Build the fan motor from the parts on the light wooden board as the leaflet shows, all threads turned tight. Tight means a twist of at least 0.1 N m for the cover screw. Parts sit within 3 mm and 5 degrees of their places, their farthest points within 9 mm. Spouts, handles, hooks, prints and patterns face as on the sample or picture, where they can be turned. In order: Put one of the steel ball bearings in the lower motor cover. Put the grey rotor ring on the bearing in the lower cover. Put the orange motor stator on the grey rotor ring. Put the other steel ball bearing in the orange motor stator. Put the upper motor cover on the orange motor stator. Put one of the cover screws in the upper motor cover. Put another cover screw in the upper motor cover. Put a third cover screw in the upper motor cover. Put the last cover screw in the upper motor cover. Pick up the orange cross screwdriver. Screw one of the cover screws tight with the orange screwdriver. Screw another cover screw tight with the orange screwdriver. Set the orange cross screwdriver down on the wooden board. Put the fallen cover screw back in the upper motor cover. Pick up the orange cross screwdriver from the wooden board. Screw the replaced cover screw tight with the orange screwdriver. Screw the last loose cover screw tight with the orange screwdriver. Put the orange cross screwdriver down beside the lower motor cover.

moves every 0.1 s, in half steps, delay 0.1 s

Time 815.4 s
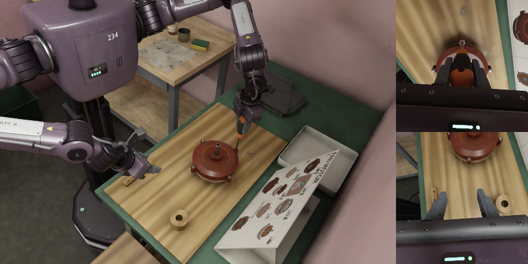C546 R475682385547574547571500429052e371602343 L550685433500600500526500403032e531590501

L496506502498592498500
L496506502498592498500
L498504500500590500500
L498504504498590500500
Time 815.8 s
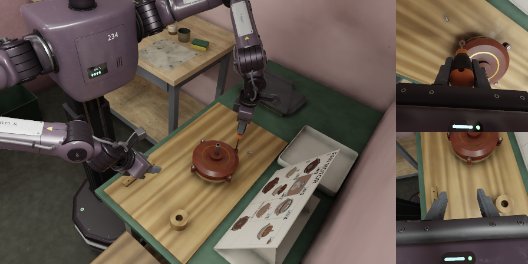C546 R475682385547574547571500429052e371602343 L550686433501600501457501410032e530588499

L498506502498592500500
L500502500500592502500
L496502502500590500500
L498502504498590500500
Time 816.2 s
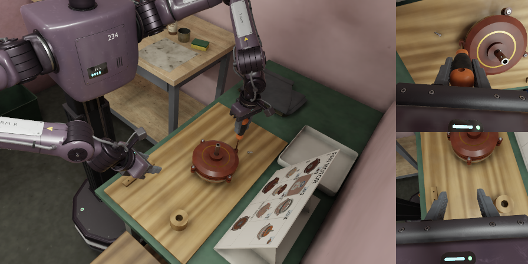C546 R475682385547574547571500429052e371602343 L550687433500600501409500458032e529586499

L498502504498590500500
L498502502500590500500
L498504502500592500500
L498504502500592500500
